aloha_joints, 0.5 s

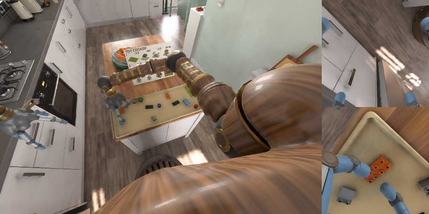R joints 15 78 -103 92 -103 78 0, 626 79 34, 0 0 -100, -17 -99 0, 32, tips 0 -25 163, 146 0 157, 0 26 163, -143 0 160. L joints 75 106 -112 110 98 -64 120, 579 504 162, 0 0 -100, 0 -100 0, 195, tips 0 110 179, 110 0 179, 0 -110 179, -110 0 179. Torso joints 436. Camera 100 -25 766, 48 -22 -85, -42 -91 0
[1.313, 1.849, -1.956, 1.920, 1.718, -1.121, 2.091, 1.00, 0.000, 0.110, 0.179, 0.110, 0.000, 0.179, 0.000, -0.110, 0.179, -0.110, 0.000, 0.179, 0.255, 1.362, -1.789, 1.605, -1.794, 1.366, -0.001, 0.16, 0.000, -0.025, 0.163, 0.146, 0.000, 0.157, 0.000, 0.026, 0.163, -0.143, 0.000, 0.160, 0.436]

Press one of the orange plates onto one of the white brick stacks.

[1.313, 1.849, -1.956, 1.920, 1.718, -1.121, 2.091, 1.00, 0.000, 0.110, 0.179, 0.110, 0.000, 0.179, 0.000, -0.110, 0.179, -0.110, 0.000, 0.179, 0.249, 1.337, -1.813, 1.582, -1.818, 1.339, -0.008, 0.16, 0.000, -0.025, 0.163, 0.146, 0.000, 0.158, 0.000, 0.026, 0.163, -0.148, 0.000, 0.156, 0.436]
